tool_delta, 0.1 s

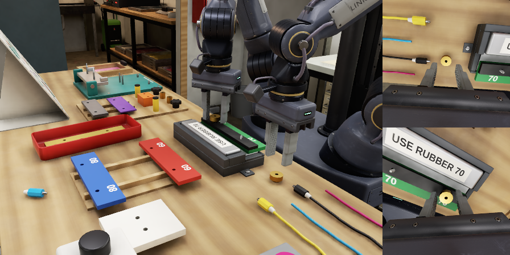R 63 319 814, 0 100 1, -88 0 48, 38. L 178 322 616, 0 100 0, -50 0 87, 37. Base. Camera 1243, 0 40 92, 100 -1 0

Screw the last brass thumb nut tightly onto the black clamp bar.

R500500500500500482500 L500500500 B500500500
